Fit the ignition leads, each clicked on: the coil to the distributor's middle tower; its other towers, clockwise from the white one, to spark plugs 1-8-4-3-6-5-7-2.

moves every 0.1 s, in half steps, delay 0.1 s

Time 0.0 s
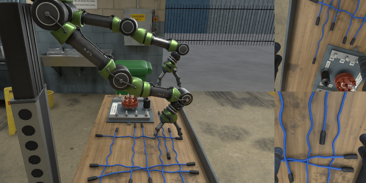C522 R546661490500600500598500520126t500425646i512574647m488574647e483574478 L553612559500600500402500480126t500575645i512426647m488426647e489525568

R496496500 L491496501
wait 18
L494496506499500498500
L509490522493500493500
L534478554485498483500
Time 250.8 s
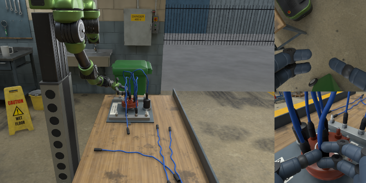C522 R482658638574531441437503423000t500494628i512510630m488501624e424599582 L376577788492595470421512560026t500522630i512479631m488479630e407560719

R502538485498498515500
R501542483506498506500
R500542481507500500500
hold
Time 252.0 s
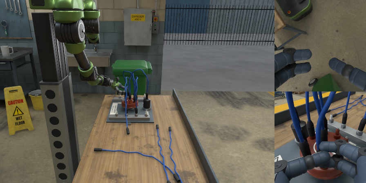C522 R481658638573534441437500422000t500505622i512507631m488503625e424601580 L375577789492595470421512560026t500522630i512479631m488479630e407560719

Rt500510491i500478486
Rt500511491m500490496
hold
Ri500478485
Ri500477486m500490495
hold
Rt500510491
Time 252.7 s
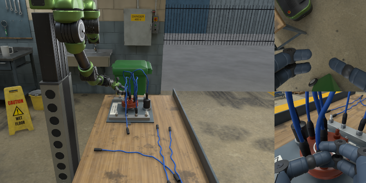C522 R481658638573534441437500422000t500507622i512507631m488502625e424601580 L376577789492595470421512560026t500522630i512479631m488479630e407560719

Ri500477485m500490495
Rt500510491
hold
Rt500510491
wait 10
Rm500490495
hold
hold
hold
hold
hold
Rt500509492i500479486m500491495
Rt500498498i500488491m500499499
Rt500482505i500504497m500511503
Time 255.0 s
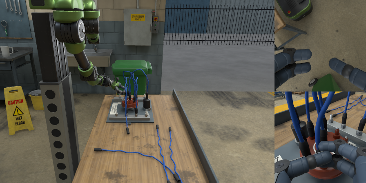C522 R481658638573534441437500422000t500507622i512506632m488502626e424601580 L375577789492595470421512560026t500522630i512479631m488479630e407560719

Rt500475507i500513499m500518505
Ri500514499
Rt500482505i500512500m500514504
Ri500508499m500510503
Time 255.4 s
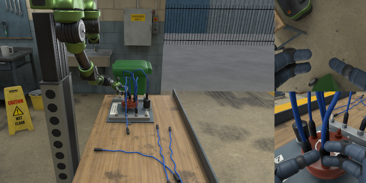C522 R482658639573534441437500422010t500487628i512517631m488513628e425601580 L376577789492595470421512560026t500522630i512479631m488479630e407560719

Rm500509504
Ri500503500m500508504
Ri500498501m500507504
Ri500496501m500507504
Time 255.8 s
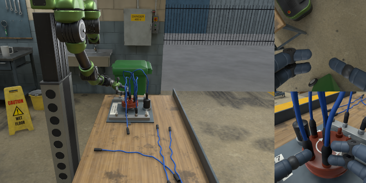C522 R482659639573535441437499422025t500479629i512524630m488519629e425601580 L376577789492595470421512560026t500522630i512479631m488479630e407561719

Rm500502501
Rm500497499
R497496499
R496494500m500496499
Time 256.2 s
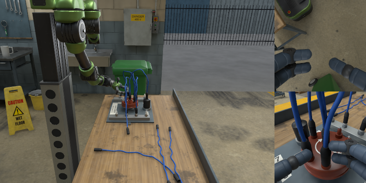C522 R482659639573535441437499422027t500479629i512521631m488524632e425601580 L376577789492595470421512560026t500522630i512479631m488479630e407560718

hold
hold
Rm500499499
Rm500499499
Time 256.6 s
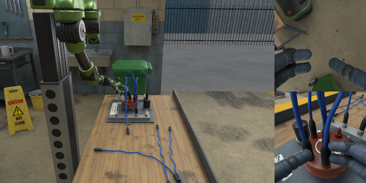C522 R482658639573535441437499422025t500479629i512520631m488521631e424601580 L376577789492595470421512560026t500522630i512479631m488479630e407560718

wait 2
Rm500499500
R499494498 L504500495
R497482499 L519510493498504504500
R490462506 L543522490495508508500
R474436519 L572538483494514513500
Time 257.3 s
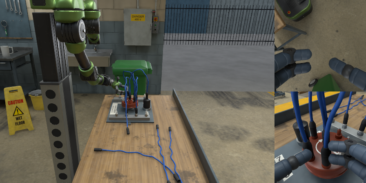C522 R481657639573535441437499422024t500479629i512520631m488520630e424601580 L378578789491595470421511561026t500522630i512479631m488479630e408561718

R461420532504500502500 L596550476492518517500
R451424542513496513500 L621560467490524518500
R453446546524492527500 L635564460488526519500
R463484539541486543500m500501500 L646566454487528520500
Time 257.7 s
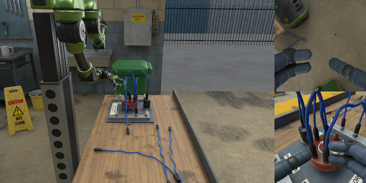C522 R475645646572540444438500421024t500479629i512520631m488519630e422602579 L394587785478592467428507569026t500522630i512479631m488479630e418571715

R474512533553480552500 L650562449487528520500
R476520527563476555500 L650560446487528520500
R471506525569474554500 L651558443487528517500
R463482523572474551500 L648558443487528517500
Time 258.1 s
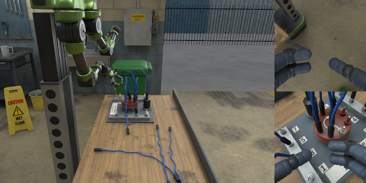C522 R470647652560574470447508416024t500479629i512520631m488520630e422609569 L420598777461585465440505580026t500522630i512479631m488479630e434584706

R456458520576474549500 L649558444486528516500
R455430514578476546500 L648558445485528514500
R458404505582480541500 L649556444486526511500
R471378492583488535500 L647556441486526511500
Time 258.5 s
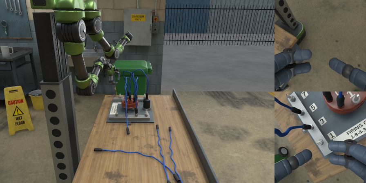C522 R462640657536592516454532417025t500479629i512520631m488520630e424617553 L446608768447578466454507588026t500522630i512479631m488479630e448590697

R488362477586496531500 L648552438486526511500
R510352463585504527500 L646552435485526510500
R531352452583512524500 L644550431485524510500
R557360443580520518500 L639550425485522510500
